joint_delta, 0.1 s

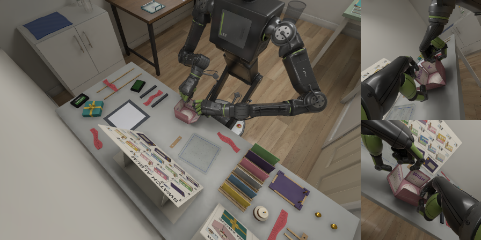R joints 22 9 -50 121 -11 -94 44, 422 -1 58, 18 3 -98, 98 10 18, 0, tips 15 35 106, 20 47 106, 6 45 62, -10 43 56, -22 42 51. L joints 35 56 -57 110 107 -21 -53, 444 93 78, 26 -50 -83, -36 74 -56, 28, tips 15 -18 106, 16 -79 109, 6 -44 74, -10 -40 66, -22 -39 60. Torso joints 448. Base. Camera 888 420 838, -38 -39 -84, -70 72 -3

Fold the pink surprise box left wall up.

R498499496494499505502500t500504497i503488489m500500501r500500500l500500500 L434460560486570505392502t503502502m500500500r499500500l501500500 B500500500
